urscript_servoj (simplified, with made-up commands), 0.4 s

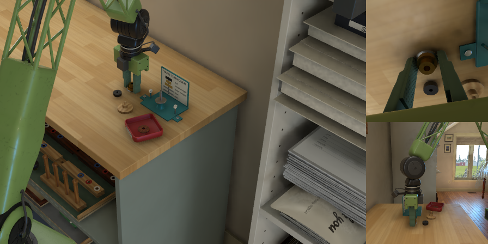R joints -6 31 120 0 30 20, 716 73 2, 0 0 -100, -24 -97 0, 33. Torso joints 470. Camera -538 -833 1130, 67 39 -63, 52 -86 3
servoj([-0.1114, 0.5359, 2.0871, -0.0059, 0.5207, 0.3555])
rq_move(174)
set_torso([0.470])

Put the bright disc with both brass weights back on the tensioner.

servoj([-0.1113, 0.5252, 2.0830, -0.0052, 0.5350, 0.3545])
rq_move(195)
